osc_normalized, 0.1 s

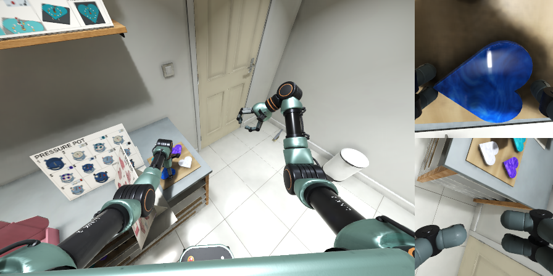R 627 -203 1153, 12 60 -79, 44 68 58, 28, tips 0 -23 130, 12 22 131, -12 23 131. L 570 223 832, -7 14 -99, -90 -44 0, 89, tips 0 54 145, 12 -53 147, -12 -53 147. Base. Head -3 48. Camera 135 -5 1620, 66 -3 -75, -5 -100 0

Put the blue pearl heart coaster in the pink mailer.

[0.000, 0.000, 0.000, 0.000, 0.000, 0.000, 0.56, 0.000, 0.000, 0.000, 0.000, 0.000, 0.000, 0.000, 0.000, 0.000, 0.000, 0.000, 0.000, 0.000, 0.000, 0.000, -0.32, 0.000, -0.032, 0.000, 0.000, 0.020, -0.002, 0.000, 0.021, 0.002, 0.000, 0.000, 0.000, 0.000, 0.000]
